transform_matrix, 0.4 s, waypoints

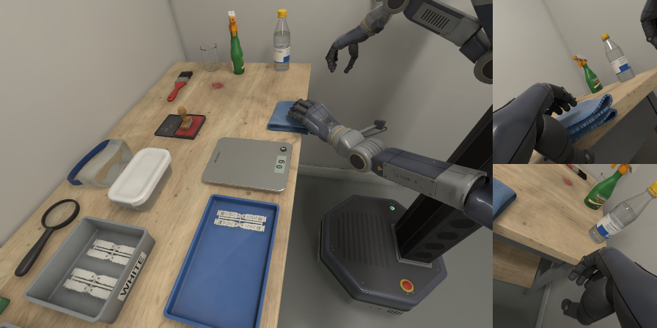R 297 -286 918, 0 0 -100, 97 -25 0, 30, tips 15 24 124, 21 70 126, 4 69 125, -13 70 122, -28 72 109. L 392 -48 870, 48 -61 -63, -54 35 -76, 74, tips 15 -2 125, 21 -91 125, 4 -91 125, -13 -92 122, -28 -93 108. Camera 388 559 1332, 23 -63 -74, -97 -24 -10
right matrix: 0.249 0.968 -0.001 0.297 0.968 -0.249 -0.001 -0.286 -0.001 0.000 -1.000 0.918; gripper: 0.030; thumb: 0.015 0.024 0.124; index: 0.021 0.070 0.126; middle: 0.004 0.069 0.125; ring: -0.013 0.070 0.122; little: -0.028 0.072 0.109
left matrix: -0.687 -0.542 0.484 0.392 -0.709 0.352 -0.612 -0.048 0.161 -0.763 -0.626 0.870; gripper: 0.074; thumb: 0.015 -0.002 0.125; index: 0.021 -0.091 0.125; middle: 0.004 -0.091 0.125; ring: -0.013 -0.092 0.122; little: -0.028 -0.093 0.108

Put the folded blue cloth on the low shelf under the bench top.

right matrix: 0.249 0.968 -0.001 0.297 0.968 -0.249 0.000 -0.286 0.000 -0.001 -1.000 0.918; gripper: 0.031; little: -0.027 0.072 0.109
left matrix: -0.687 -0.541 0.485 0.392 -0.709 0.351 -0.612 -0.048 0.161 -0.764 -0.625 0.870; gripper: 0.060; thumb: 0.015 -0.009 0.125; index: 0.021 -0.081 0.125; middle: 0.004 -0.083 0.125; ring: -0.013 -0.085 0.122; little: -0.028 -0.084 0.109
